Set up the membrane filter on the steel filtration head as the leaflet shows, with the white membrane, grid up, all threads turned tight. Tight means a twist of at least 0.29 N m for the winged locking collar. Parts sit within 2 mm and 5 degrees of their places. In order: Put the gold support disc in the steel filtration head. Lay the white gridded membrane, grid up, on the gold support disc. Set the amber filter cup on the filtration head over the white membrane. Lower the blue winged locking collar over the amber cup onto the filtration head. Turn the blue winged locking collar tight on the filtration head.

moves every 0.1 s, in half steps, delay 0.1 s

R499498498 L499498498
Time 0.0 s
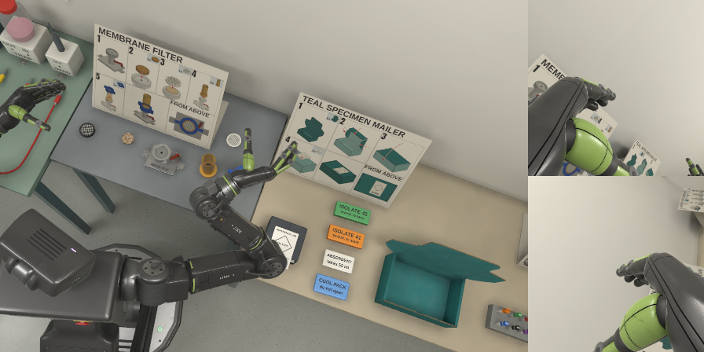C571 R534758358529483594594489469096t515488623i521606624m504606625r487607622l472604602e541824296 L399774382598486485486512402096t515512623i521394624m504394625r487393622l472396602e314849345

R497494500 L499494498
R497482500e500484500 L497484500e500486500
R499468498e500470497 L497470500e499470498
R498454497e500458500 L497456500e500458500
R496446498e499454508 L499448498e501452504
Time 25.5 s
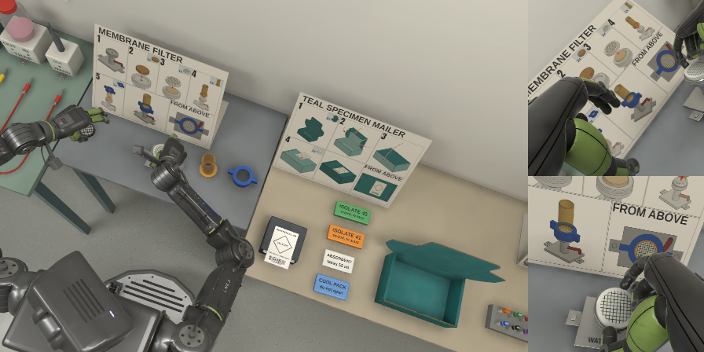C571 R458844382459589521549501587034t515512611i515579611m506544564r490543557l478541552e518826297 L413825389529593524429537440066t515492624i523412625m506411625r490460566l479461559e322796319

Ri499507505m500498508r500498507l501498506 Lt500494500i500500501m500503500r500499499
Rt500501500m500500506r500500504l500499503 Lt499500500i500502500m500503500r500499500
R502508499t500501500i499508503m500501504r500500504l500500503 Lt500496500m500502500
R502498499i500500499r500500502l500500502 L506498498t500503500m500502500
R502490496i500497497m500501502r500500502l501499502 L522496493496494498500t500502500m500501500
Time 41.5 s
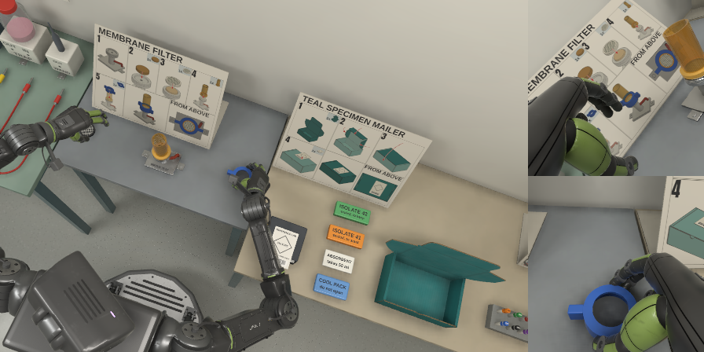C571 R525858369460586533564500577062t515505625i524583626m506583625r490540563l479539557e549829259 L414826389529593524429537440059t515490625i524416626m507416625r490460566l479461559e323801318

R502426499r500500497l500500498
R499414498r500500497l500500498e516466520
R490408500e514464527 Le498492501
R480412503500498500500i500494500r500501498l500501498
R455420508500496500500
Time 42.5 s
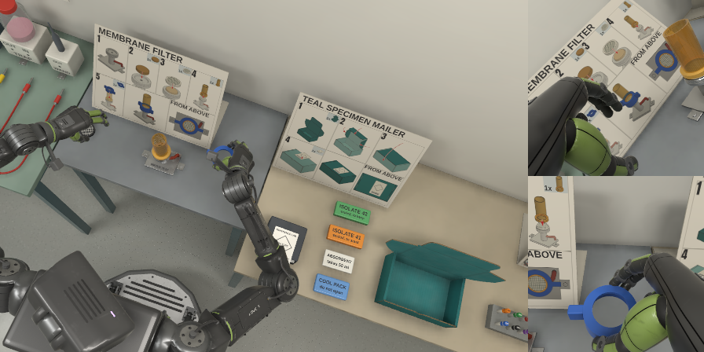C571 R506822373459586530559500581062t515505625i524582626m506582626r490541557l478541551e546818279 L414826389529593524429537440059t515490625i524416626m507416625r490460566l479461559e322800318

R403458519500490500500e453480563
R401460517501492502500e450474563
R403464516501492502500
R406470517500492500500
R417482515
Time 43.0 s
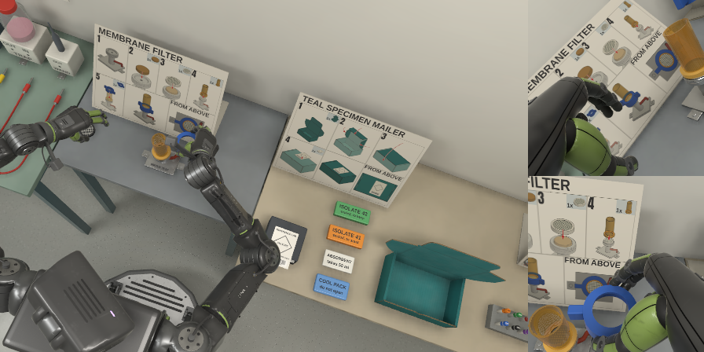C571 R476811378456586526551500586062t515505625i524582626m506582626r490542556l478542551e529812299 L414826389529593524429537440059t515490625i524416626m507416625r490460566l479461559e322800318

R429496511501498502500
R445504508501498502500
R458506505
R478502502
hold
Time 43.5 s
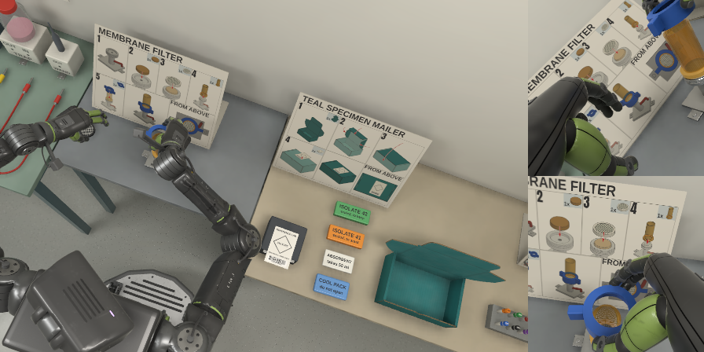C571 R460811382455586525550500587062t515505625i524582626m506582626r490542556l478542551e520811305 L414826389529593524429537440059t515490625i524416626m507416625r490460566l479461559e322800318

hold
R502498496
hold
hold
R503512498
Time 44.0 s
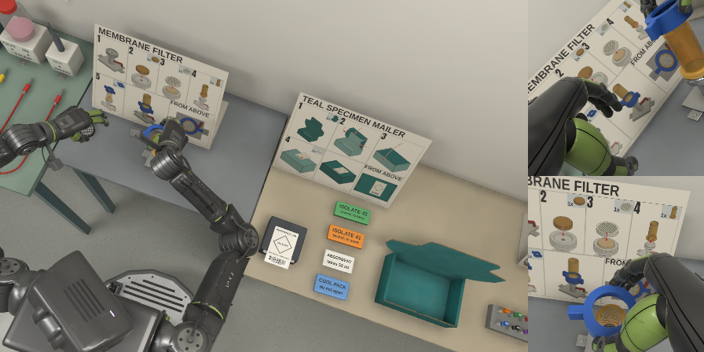C571 R460811382455586525550500587062t515505625i524582626m506582626r490542556l478542551e520811305 L414826389529593524429537440059t515490625i524416626m507416625r490460566l479461559e322800318

R504526499
R507534499
R504536499
R502540496e506516488
R502544496
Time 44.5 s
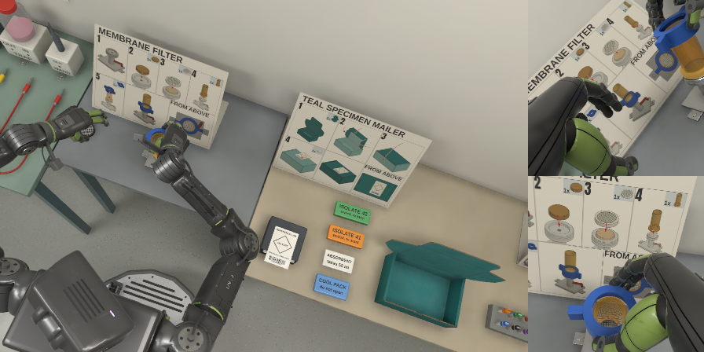C571 R460819382455586525550500587062t515505625i524582626m506582626r490542556l478542551e521815303 L414826389529593524429537440059t515490625i524416626m507416625r490460566l479461559e322800318

R502550496
R500556497
R500556497
R503550498
R503536498
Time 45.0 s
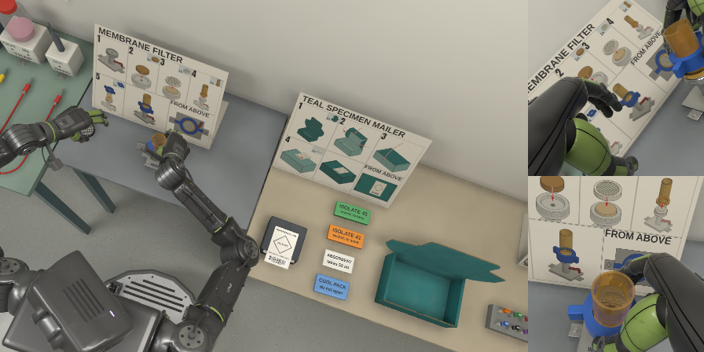C571 R460834382455586525550501587062t515505625i524582626m506582626r490542556l478542551e521822298 L414826389529593524429537440059t515490625i524416626m507416625r490460566l479461559e322800318

R502522496
R500514497
R500510497
R500506497
hold
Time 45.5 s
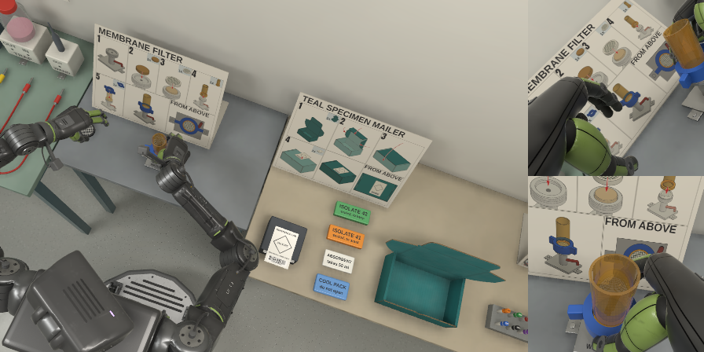C571 R460840382455586526550500587062t515505625i524582626m507583626r490542556l478542551e521826296 L414826389529593524429537440059t515490625i524416626m507416625r490460566l479461559e322800318

R502500496499500498500
Rt501513499r500501500
hold
hold
Lt516493501i500490499m500496501r500500501
Lt543469493i502469493m500481501r499500517l501502505
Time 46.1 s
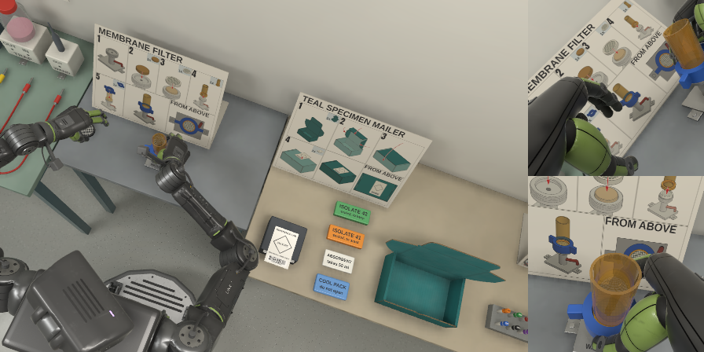C571 R461840382456586526550500587062t516505624i524582626m507583626r490543556l478542551e521826296 L414826389529593524429537440059t515490625i524416626m507416625r490460566l479461559e322800318

Lt554446477i502453482m499456495r496473548l497493529
Lt537430460i502460480m498443482r491422546l486458544
Lt500433455i501472480m498458481r493402515l479423524
Lt484457470r496424484l483429500
Lt488483489m499491491r501475487l496457483
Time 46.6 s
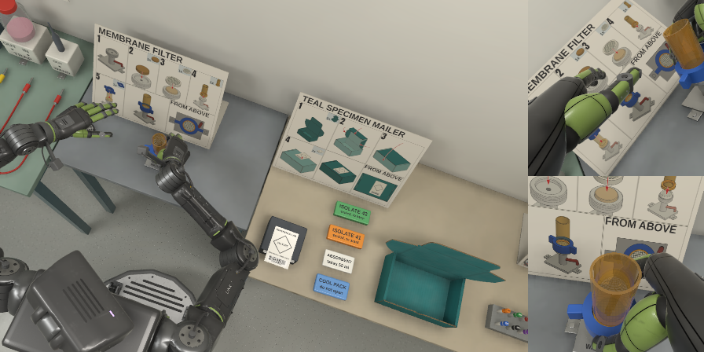C571 R461840382456586526550500587062t516505624i524582626m507583626r490543556l478542551e521826296 L414826389529593524429537440035t569408582i527362602m505355610r482376614l461405603e322800318

Lt494498501i500503503m500503503r501496497l501491493
Lt494507510i501512511m500550520r502528516l501504502
Lt487514515i502524518m500598500r505577507l507543515
Lt480519514i503520514m501596457r507596467l515575492
Lt480516511i501519511m502556442r505567441l516569461
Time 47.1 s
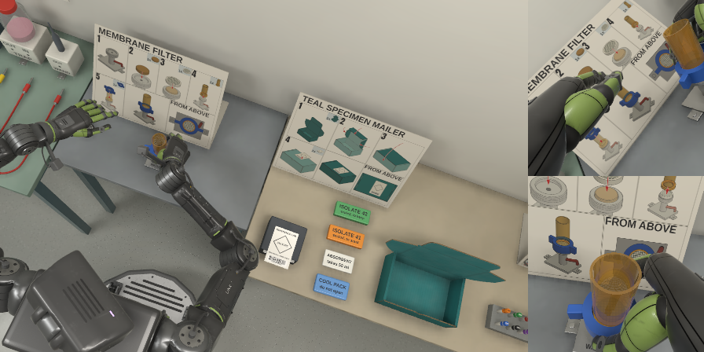C571 R461840382456586526550500587062t516505624i524582626m507583626r490543556l478542551e521826296 L414826389529593524429537440000t546412592i529380616m505447607r488440611l463429604e322800318

Lt486507502i500509504m501514462r502522449l516535453
Lt494503500i500506503l506504473
Lt498502500i500502501m500500493l500499491
R502500496498502501500 Lm500499495r500500498l499499497
R502500496498514501500 Lt500502500m500499496l500500497
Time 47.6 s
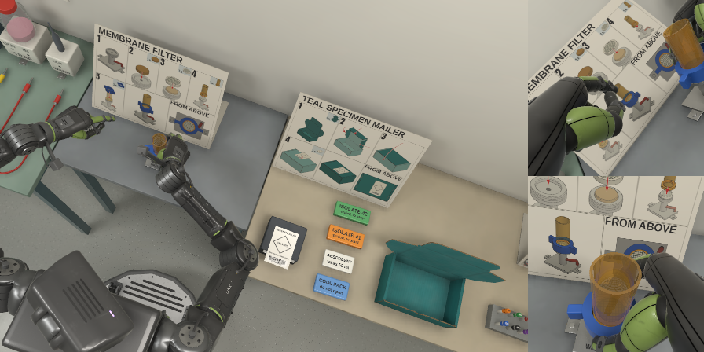C571 R461840382456586526550500587062t516505624i524582626m507583626r490543556l478542551e521826296 L414826389529593524429537440000t533421594i529390621m506461566r490462560l478462557e322800318

R501502494500528500500e479504509
R499502493500536500500
R499500493498534501500t500510500i499495500m499494499
R501500494498522501500t500503500i500498500m500498500
Rt500499500i500501500m500501500
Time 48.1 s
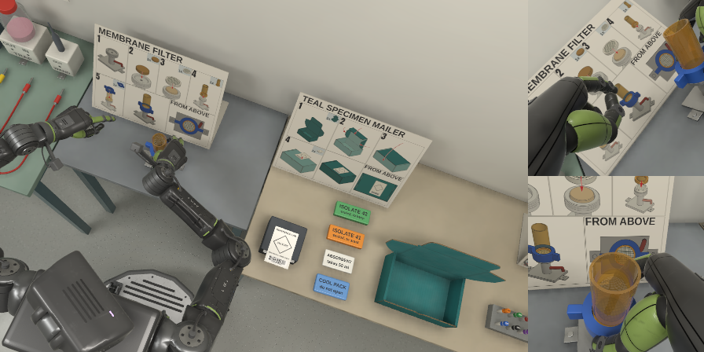C571 R461840382463586536570500571063t516505624i525583626m507583626r490543556l478542551e515827298 L413826389529593524429537440000t533422594i529390621m506460564r490463559l478463555e322800318

Rt500497500i500503500m500503500
Rt500495500i500505500m500505500
Rt499491500i499512500m500511500r500499502l500499504
Rt499496500i499509500r500498506l500499503
Rt499500500m499505499r500499504l501498506
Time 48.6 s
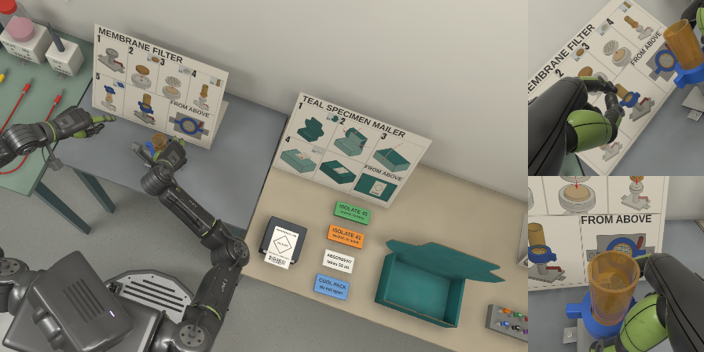C571 R461840382463586536571500571080t516497624i524592626m507592626r490542557l478541552e515827298 L414826389529593524429537440000t533422594i529390621m506460564r490463559l478463555e322800318

Rr500499503l500500503 L502500496
R502496499r500500503l500500503 L516508485500502500500
Rr500499504l500500502 L533518474500506500500
R502494499 L551532462501510502500
R502492496r500500502 L562542453501512502500
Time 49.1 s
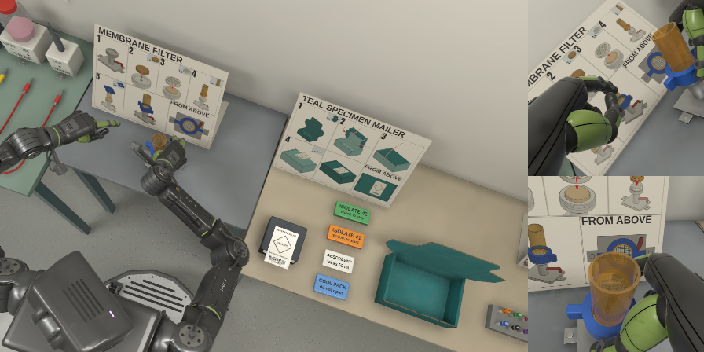C571 R461840382463586536571500571080t515499624i524595626m506594625r490540564l478540558e515827298 L420830384530593523427537443000t533422594i529390621m506460564r490463559l478463555e324803319

R510478490r500500502l500500501 L565546450500512500500
R517464483 L562544456500510500500
R525454477 L549538468
R530452473l501499501 L533528484500502500500
R541456468e537484491 L515514493
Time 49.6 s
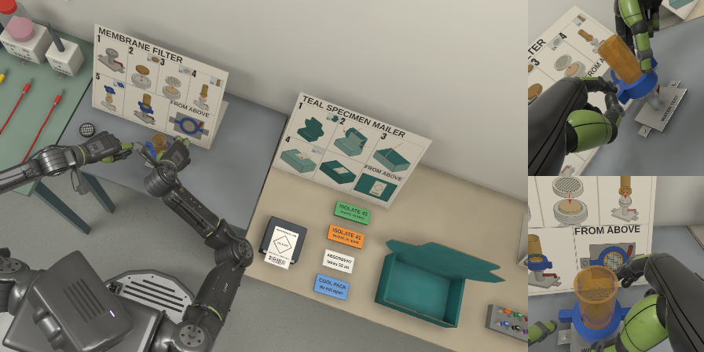C571 R466831377463586536571500571080t515499624i524595626m506594625r490540566l478540559e519825298 L434841375531593521423537448000t533422594i529390621m506460564r490463559l478463555e331813322

R551462464e546486484 L505504496
R567472459e555494469
R579482455e560502457
R583490454e566502448
R583492454
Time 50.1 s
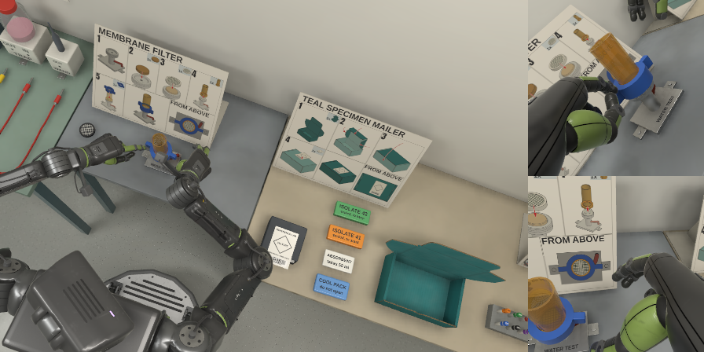C571 R484825367463586536571500571080t515499624i524595626m506594625r490540566l479539560e534824288 L434842375531593520423537448000t533422594i529390621m506460564r490463559l478463555e331813322

R580490456
R573492460
R555494469
R538494480
R520496489
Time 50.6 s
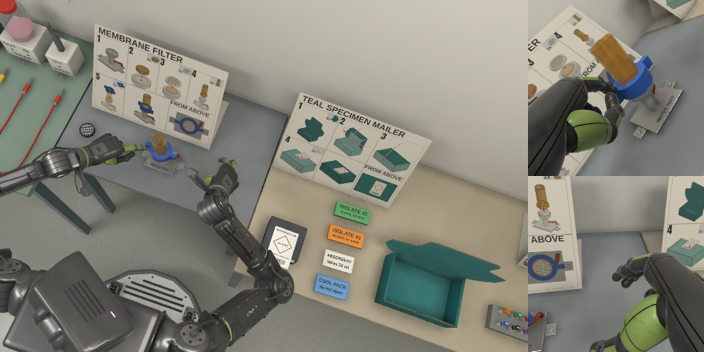C571 R500824358463586536571500571080t515499624i524595626m506594625r490540566l479539560e545823276 L434842375531593521423537449000t533422594i529390621m506460564r490463559l478463555e331813322

hold
hold
hold
L504516499502502499500
L508534507
L510536525500506500500
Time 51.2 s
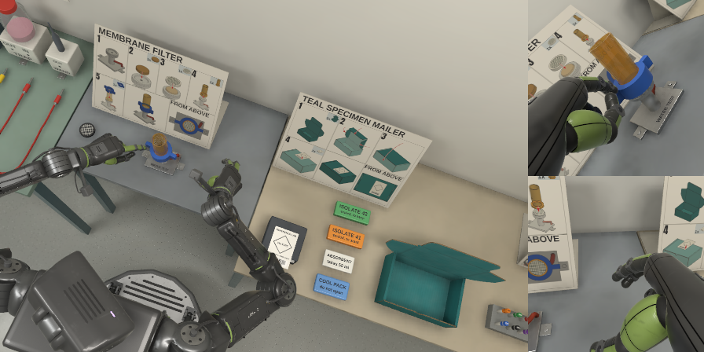C571 R501823358463586536571500571080t515499624i524595626m506594625r490540566l479539560e547823274 L435844375532593521423538449000t533422594i529390621m506460564r490463559l478463555e332815322

L511524545501508502500
L520510553501510502500
L533502551500512500500
L537498537500510500500
L529496520500506500500
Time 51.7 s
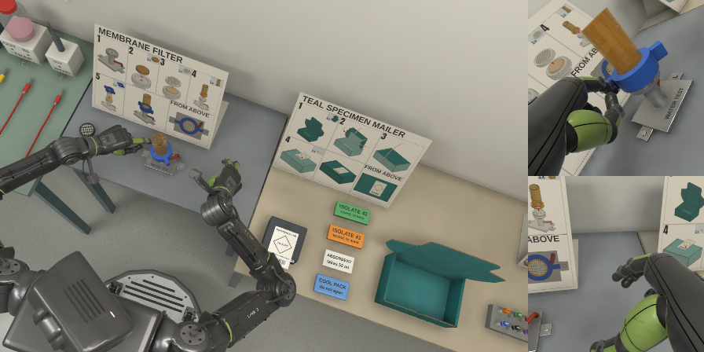C571 R501823358463586536571500571080t515499624i524595626m506594625r490540566l479539560e546823274 L439849386533593518419537455000t533422594i529391622m506460564r490463559l478463555e339816328

L501484502502500499500i499499499
L472474481502494499500
L461472444500486500500
L471474413500482500500
L504484399500482500500i501500500
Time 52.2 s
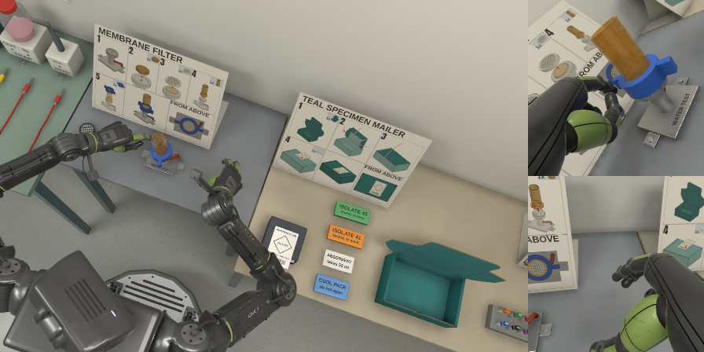C571 R501823358463586536571501571080t515499624i524595626m506594625r490540566l479539560e547823274 L438845384533593519420538454000t533422594i528390621m506460564r490463559l478463555e337815327

L540494406500482500500
L574498433500480500500
L591498466500480500500
L579510493500484500500
R500498497 L550522511501490502500
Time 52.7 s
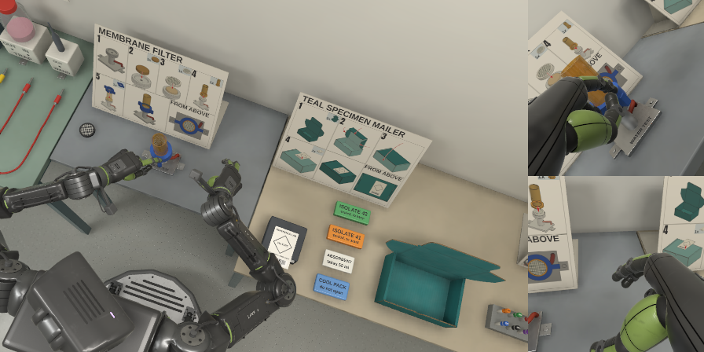C571 R501823358463586536571501571080t515499624i524595626m506594625r490540566l479539560e546823274 L450844364529593524429538440000t533422594i529390621m506460564r490463559l478463555e346828325

L503526500501500502500
L460522486500508500500
L433512490500512500500
L425502506500514500500
L431500529500514500500i499501501
